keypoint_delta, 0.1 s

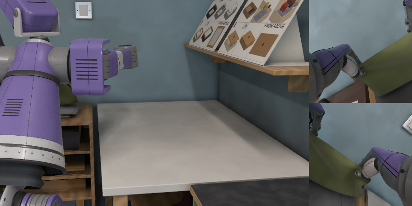R -451 294 1821, -15 85 50, -24 -52 82, 2, tips 20 35 125, 20 53 126, 4 51 126, -13 48 122. L -641 295 1790, -8 85 52, 14 53 -84, 3, tips 14 -31 125, 17 -49 125, 4 -49 125, -13 -48 122. Base. Camera 463, 0 22 98, 100 -1 0

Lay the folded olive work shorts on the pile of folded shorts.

R501511489501498501504503494t498523491i500485493m500493497r500499500 L502511489499498503500503495t503477492i502514494m501505497r500501499 B500500500
